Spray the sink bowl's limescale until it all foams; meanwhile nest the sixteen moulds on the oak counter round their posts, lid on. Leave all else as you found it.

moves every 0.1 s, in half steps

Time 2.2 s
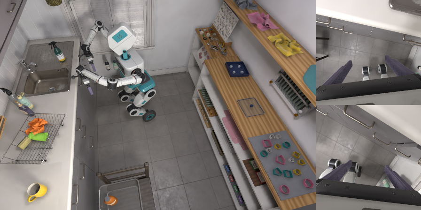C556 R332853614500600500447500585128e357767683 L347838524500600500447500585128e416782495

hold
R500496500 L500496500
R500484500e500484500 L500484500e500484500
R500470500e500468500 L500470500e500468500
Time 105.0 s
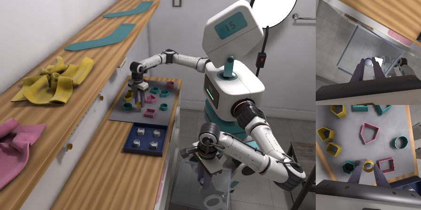C537 R464732559500600500578500438041e513677618 L537706394501600500460500592029e602672377

R497462395502480499500
R496484382500478500500
R498496377498478501500
R498500377498478501500
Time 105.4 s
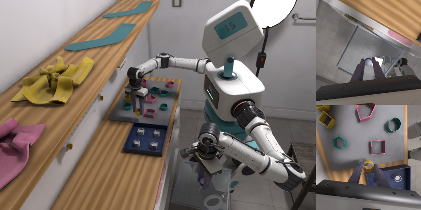C537 R464728534501600500588499452041e503675599 L537706394501600500460500592029e602672377

R496500376500478500500
R496500376498478501500
R498500377499478503500
R497502380499478503500
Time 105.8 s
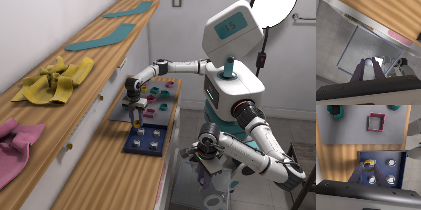C537 R464728507501600501595499467041e499673574 L537706394501600500460500592029e602672377

R497506389498480501500
R497512404498482501500
R497514425499486503500
R498514449499490503500
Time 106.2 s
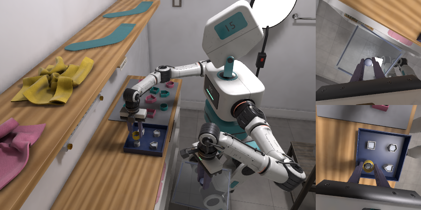C537 R463730487501600501598500479041e502672552 L537706394501600500460500592029e602672377

R498510470
R498506490
hold
hold
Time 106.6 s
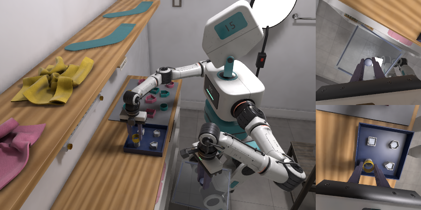C537 R463732485500600500598500480041e503672548 L537706394501600500460500592029e602672377

hold
hold
R501512502
R501524502
R501528502
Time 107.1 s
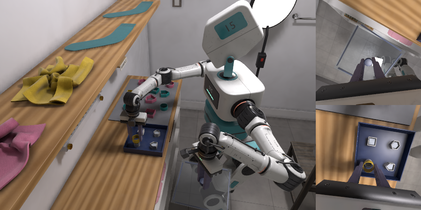C537 R463734485500600500598500480041e503674548 L537706394501600500460500592029e602672377

R500524500
R500524500
R500524500
R500522500
